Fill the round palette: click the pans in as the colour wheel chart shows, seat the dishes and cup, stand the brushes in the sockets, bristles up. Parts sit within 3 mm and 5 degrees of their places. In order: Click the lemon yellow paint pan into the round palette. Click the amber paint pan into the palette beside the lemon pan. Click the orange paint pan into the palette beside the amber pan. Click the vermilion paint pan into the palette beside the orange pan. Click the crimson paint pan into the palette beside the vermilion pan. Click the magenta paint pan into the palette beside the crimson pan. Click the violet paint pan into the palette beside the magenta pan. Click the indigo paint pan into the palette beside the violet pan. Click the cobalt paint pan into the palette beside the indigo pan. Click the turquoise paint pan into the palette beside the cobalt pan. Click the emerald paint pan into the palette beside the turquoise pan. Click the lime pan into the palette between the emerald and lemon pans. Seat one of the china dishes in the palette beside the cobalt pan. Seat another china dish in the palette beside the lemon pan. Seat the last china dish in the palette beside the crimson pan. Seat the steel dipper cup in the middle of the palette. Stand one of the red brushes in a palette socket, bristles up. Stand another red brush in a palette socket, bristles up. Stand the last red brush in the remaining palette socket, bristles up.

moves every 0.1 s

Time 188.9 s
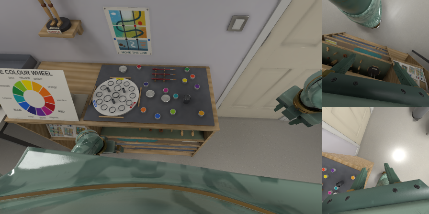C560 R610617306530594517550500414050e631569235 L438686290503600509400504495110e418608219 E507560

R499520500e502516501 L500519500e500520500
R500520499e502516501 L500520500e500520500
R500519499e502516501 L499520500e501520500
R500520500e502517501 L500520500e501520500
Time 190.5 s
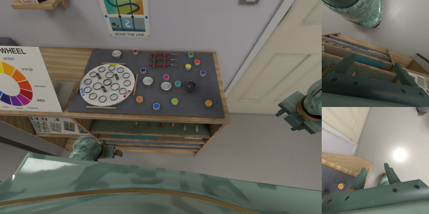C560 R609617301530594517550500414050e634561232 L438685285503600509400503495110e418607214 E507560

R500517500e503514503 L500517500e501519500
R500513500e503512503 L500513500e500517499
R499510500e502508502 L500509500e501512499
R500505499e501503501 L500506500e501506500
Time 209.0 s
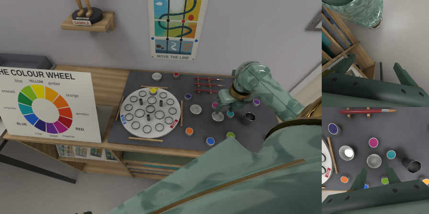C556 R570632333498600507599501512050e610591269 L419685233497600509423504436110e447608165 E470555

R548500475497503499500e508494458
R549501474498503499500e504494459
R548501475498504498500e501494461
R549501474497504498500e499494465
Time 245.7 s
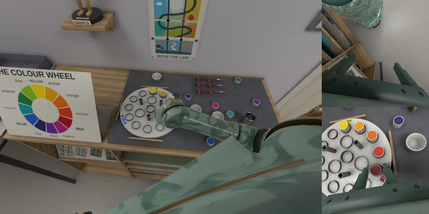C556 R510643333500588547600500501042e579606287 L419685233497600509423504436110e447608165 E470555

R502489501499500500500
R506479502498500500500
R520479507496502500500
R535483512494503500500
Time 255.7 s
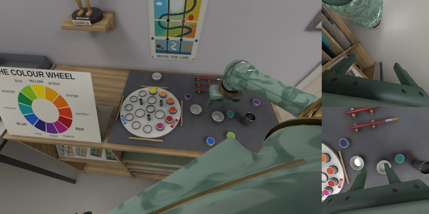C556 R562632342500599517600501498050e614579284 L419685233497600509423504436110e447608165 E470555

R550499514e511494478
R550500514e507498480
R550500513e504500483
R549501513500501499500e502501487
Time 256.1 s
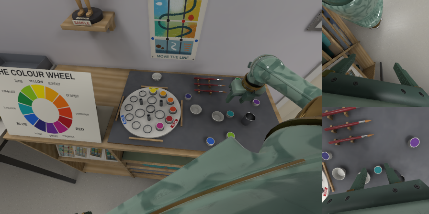C556 R584632348500599517600501497050e618578275 L419685233497600509423504436110e447608165 E470555

R549501514e501501492
R550502514
R550502513500501499500
R548503513
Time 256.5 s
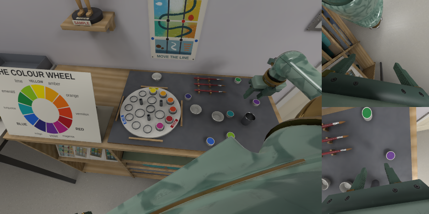C556 R606632355500599517600501496050e619577273 L419685233497600509423504436110e446608165 E470555

R544507512
R537511510
R521515505
R506517501
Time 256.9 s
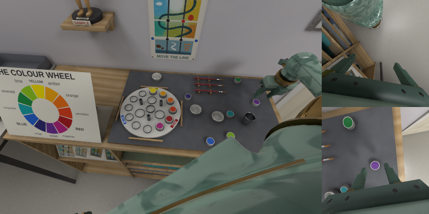C556 R619637358500599517600500496050e618578276 L419685233497600509423503436110e446608165 E470555

R499513499
R499507499
R500504500
hold
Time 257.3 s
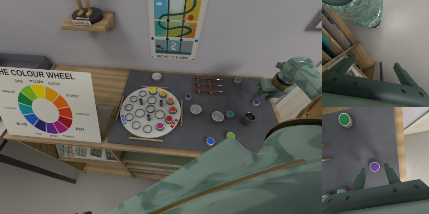C556 R619640358501599517600500496050e617579276 L419685233497600509423503436110e446608165 E470555

hold
R499499500
hold
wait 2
R498506500e496506500
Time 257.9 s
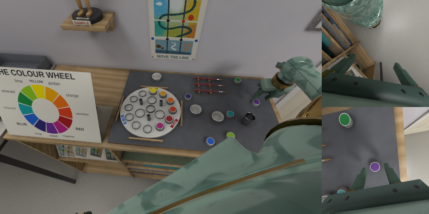C556 R619640358501599517600500496050e617579276 L419685233497600509423503436110e446608165 E470555

R496513500
R497514500
R499511500
R500508500
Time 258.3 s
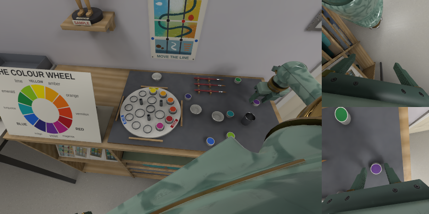C556 R618646358501599517600500496050e615582277 L419685233497600509423503436110e447608165 E470555

R500504500
R500502499
hold
hold
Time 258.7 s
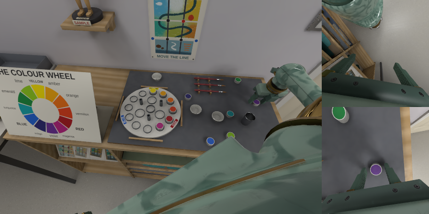C556 R618647358501599517600500496050e614583277 L419685233497600509423503436110e447608165 E470555

R500499500500500500460
R500499500500500500460
R500499500500500500460
R500500500500500500490
R500500500500500500490
R500500500500500500490
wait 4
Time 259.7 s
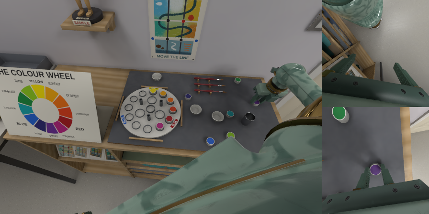C556 R618647358501599517600500496031e614583277 L419685233497600509423504436110e447608165 E470555

R497490499
R490480497
R475479493500498500500
R460484489500496500500
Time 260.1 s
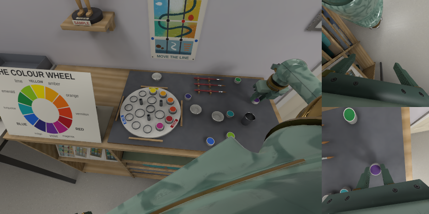C556 R612641357501598517600500497031e616581274 L419685233497600509423503436110e446608165 E470555

R453488487500496501500e501501494
R451491487499497501500e499502497
R450494487499497501500
R450495487500496501500
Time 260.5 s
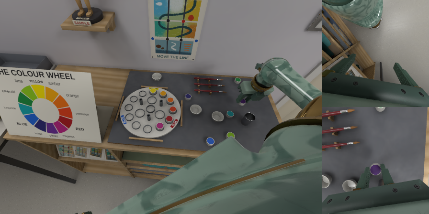C556 R591637351500599517600500502031e616581273 L419685233497600509423503436110e446608165 E470555

R449495486500496501500
R450496486499496501500e496502513
R449497486499496501500e493504517
R449497487500496500500e492504520
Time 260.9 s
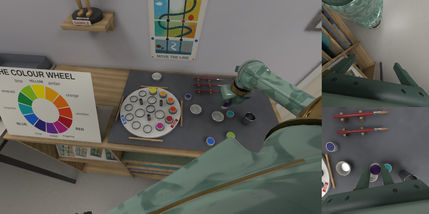C556 R569635345499599517600500508031e615581278 L419685233497600509423503436110e447608165 E470555

R450497487500496500500e488506522
R450497487500496501500e484509523
R450497486500496501500e479514522
R449498486499496501500e473519521
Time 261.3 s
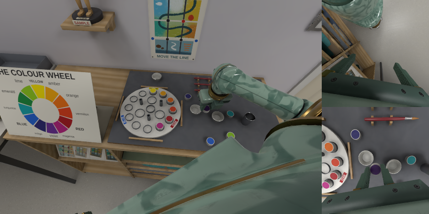C556 R547634339498598517599499514031e608585288 L419685233497600509423503436110e447608165 E470555

R449498487499496501500e467522519
R450498487500496501500e464522517
R449498486500496501500e461522515
R450499486500497501500e458520513
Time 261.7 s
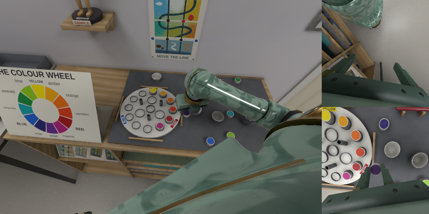C556 R525634333497599517598500520031e592595296 L419685233497600509423503436110e447608165 E470555

R450499486500497500500e456518511
R451499486500496500500e455516509
R450500486500496501500e453514507
R450501486500496501500e454511504
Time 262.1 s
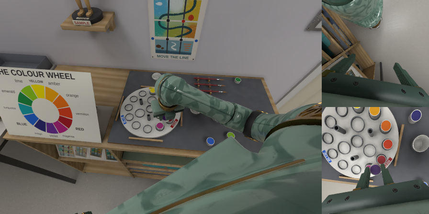C556 R503634327496599516597500525031e571602301 L419685233497600509423503436110e447608165 E470555

R454502487500497501500e457508500
R460504488500497501500e463506497
R477510493
R493514498
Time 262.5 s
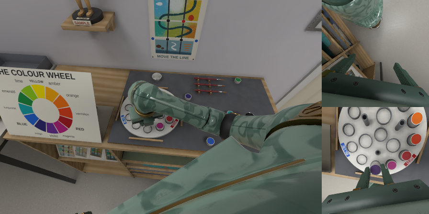C556 R486637322495599516596500529031e556605300 L419685233497600509423504436110e447608165 E470555

R501512500
R502507499
hold
R500500500
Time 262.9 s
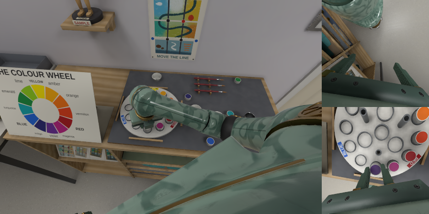C556 R486640322495599516596500529031e557606299 L419685233497600509423504436110e447608165 E470555

hold
hold
R500500500
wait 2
R501505499
R501509498
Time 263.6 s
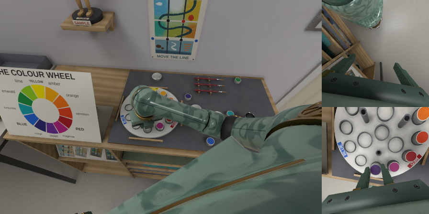C556 R486641322495599516596500529031e557606298 L419685233497600509423504436110e447608165 E470555

R501509498
R501508499
R500508499
R500508500
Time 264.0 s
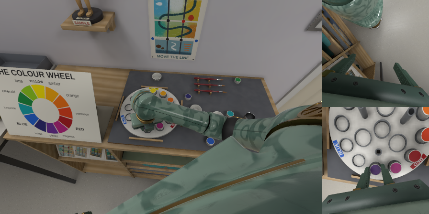C556 R486645321494599516596501529031e558607298 L419685233497600509423504436110e447608165 E470555

R500509500
R500512500
hold
R501508500
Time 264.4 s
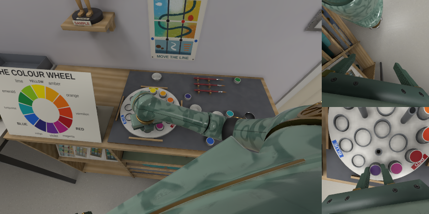C556 R486646322494598517596501529031e558607298 L419685233497600509423504436110e446608165 E470555

R501502500
R501496500
R500495500
R500495500
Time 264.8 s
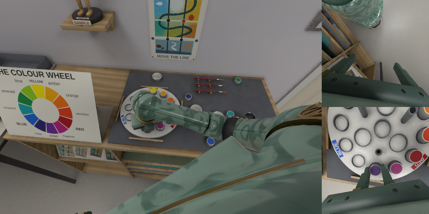C556 R486645321495599516596501529031e558606298 L419685233497600509423503436110e447608165 E470555

hold
hold
R500497500501500499511
hold
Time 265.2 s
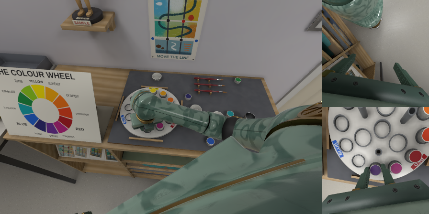C556 R486644321495599516596500529042e558606298 L419685233497600509423503436110e447608165 E470555

hold
hold
hold
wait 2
R503489502500501500500
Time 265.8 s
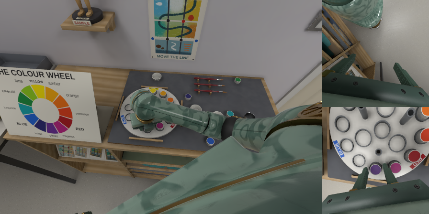C556 R486644321495599516596500529042e558606298 L419685233497600509423504436110e447608165 E470555

R507479505500502501500e501499502
R518478516500506501500
R529483527500509500500
R535488534500510499500
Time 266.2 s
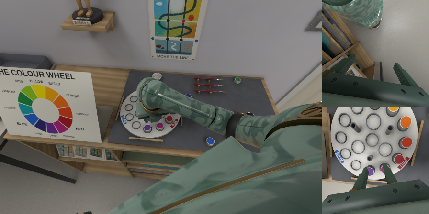C556 R494635328495598517598501521042e563604301 L419685233497600509423504436110e447608165 E470555

R538492536499510499508e526489509
R538495535500510500500e525490505
R538497534500510500500e524490504
R538498535500510499500e521490504
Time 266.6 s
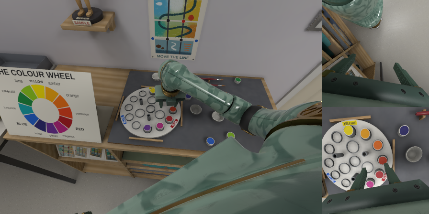C556 R511633344498599517600501505050e574599304 L419685233497600509423504436110e447608165 E470555

R537499535500510499500e519490503
R538501535500510500500e518490503
R537502534501510500500e515491502
R534506531501509499500e510494501
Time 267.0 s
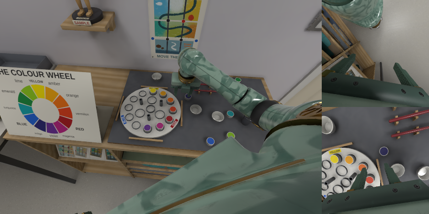C556 R527633360501599517599501490050e581595306 L419685233497600509423504436110e446608165 E470555

R528511526501507499500e506497500
R516515515501504500500e502501497
R505515504e499504495
R500512499
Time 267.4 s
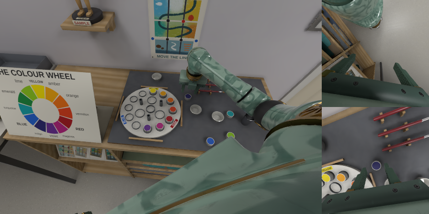C556 R535639367502599517599501483050e583595305 L419685233497600509423503436110e446608165 E470555

R499507499500500500500
hold
hold
hold
hold
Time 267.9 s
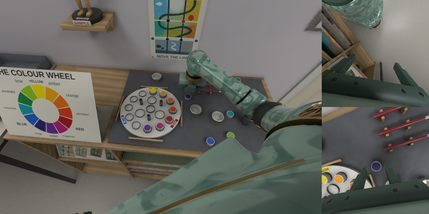C556 R535641367502599517599501483050e582595304 L419685233497600509423504436110e447608165 E470555

hold
R500507500
R501513500500500499500
R501512500
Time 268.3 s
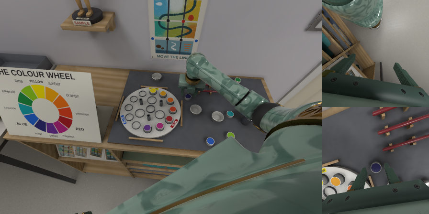C556 R535645367503599517599500483050e582596304 L419685233497600509423503436110e447608165 E470555

R500510500
R500507500
R500504500
R500502500
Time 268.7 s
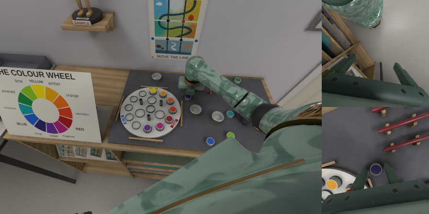C556 R535647367503599517599500483050e581597303 L419685233497600509423504436110e447608165 E470555

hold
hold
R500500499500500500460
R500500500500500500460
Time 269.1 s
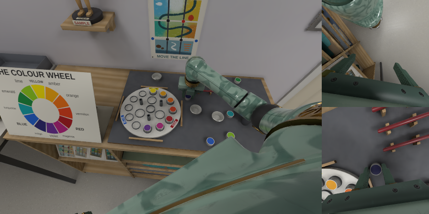C556 R535648367503599517599500483031e581597303 L419685233497600509423504436110e447608165 E470555

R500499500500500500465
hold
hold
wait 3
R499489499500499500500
